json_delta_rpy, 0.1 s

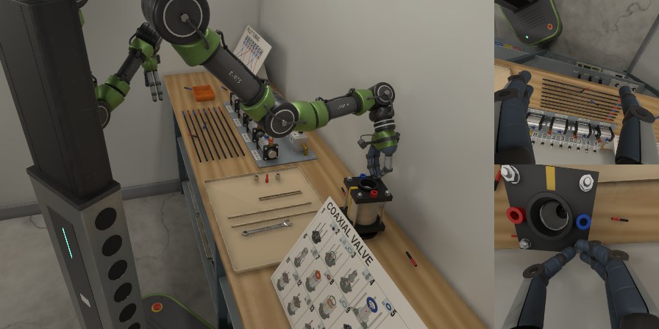R 573 -546 1047, 1 1 -100, 53 85 1, 2, tips 0 -10 145, 12 8 147, -12 12 149. L 416 320 1135, 0 0 -100, 42 91 0, 126, tips 0 75 145, 12 -74 147, -12 -74 147. Base. Camera -518 -900 1780, 65 52 -55, 63 -78 1

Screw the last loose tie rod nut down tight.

{"right": {"position": {"x": 0.2, "y": -2.3, "z": 1.2}, "rotation": {"roll": 0.0, "pitch": 0.1, "yaw": 12.7}, "middle": {"middle_x": 0.0, "middle_y": -2.1, "middle_z": -2.0}}, "left": {"position": {"x": -0.4, "y": -0.1, "z": 0.2}}}
